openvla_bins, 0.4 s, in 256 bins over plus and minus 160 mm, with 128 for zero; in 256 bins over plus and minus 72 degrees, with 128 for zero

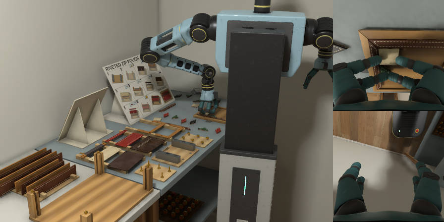R 696 -112 1832, 0 94 35, -96 -9 25, 112, tips 19 -66 131, 19 66 131, -19 66 131, -19 -66 131. L 212 20 2008, 8 95 31, 51 -31 80, 23, tips 19 20 108, 19 -20 109, -19 -6 108, -19 6 108. Base. Camera 739, 0 -94 -35

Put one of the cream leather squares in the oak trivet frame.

128 128 128 128 128 128 255 128 128 128 128 128 128 128 128 128 128 128 128 128 126 127 128 128 128 58 128 133 130 128 121 131 128 123 131 128 133 131 128 128 128
